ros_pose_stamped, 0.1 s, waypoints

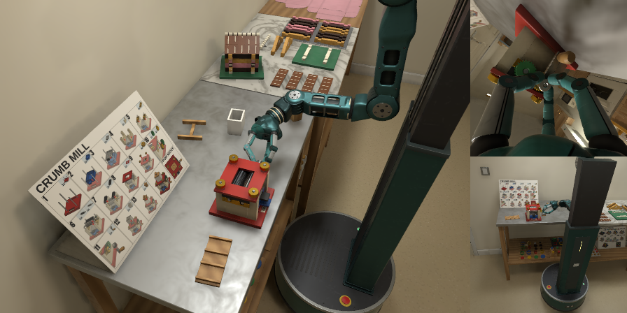R 315 231 938, -14 87 -48, -96 -24 -16, 12, tips 0 -17 151, 7 4 151, -16 9 150. Base. Camera 88 965 1700, 28 -67 -69, -92 -39 0
pose: {position: {x: 0.3155, y: 0.2308, z: 0.9378}, orientation: {x: -0.701, y: 0.497, z: 0.357, w: 0.366}}
gripper: {position: 0.0119}
thumb: {thumb_x: 0.0000, thumb_y: -0.0169, thumb_z: 0.1510}
index: {index_x: 0.0065, index_y: 0.0038, index_z: 0.1508}
middle: {middle_x: -0.0159, middle_y: 0.0092, middle_z: 0.1502}
base: {forward: 0.0000, left: 0.0000, turn_left: 0.000}

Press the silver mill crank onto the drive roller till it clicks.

pose: {position: {x: 0.3166, y: 0.2331, z: 0.9373}, orientation: {x: -0.700, y: 0.498, z: 0.357, w: 0.366}}
gripper: {position: 0.0091}
thumb: {thumb_x: 0.0000, thumb_y: 0.0042, thumb_z: 0.1388}
index: {index_x: -0.0182, index_y: -0.0100, index_z: 0.1300}
middle: {middle_x: 0.0110, middle_y: -0.0068, middle_z: 0.1324}
